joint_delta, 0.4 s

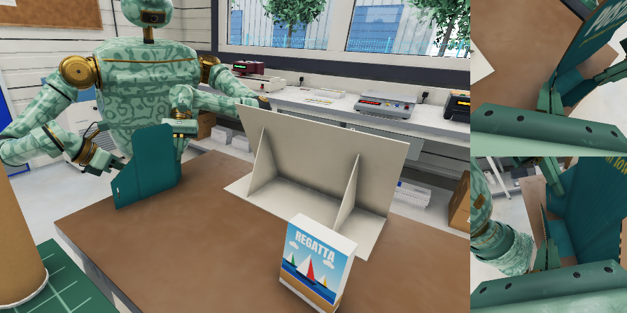R joints 25 49 -15 120 -113 98 -94, 398 -174 64, -3 77 -63, 97 17 17, 1. L joints 77 18 -82 128 71 -109 -76, 421 -42 87, 53 -36 -77, -56 -83 1, 1. Torso joints 273. Base. Camera 1103 -283 429, -75 50 -43, 54 84 3

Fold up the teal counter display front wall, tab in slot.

R578487438435497565538499 L523408459452590301808499 B500500500
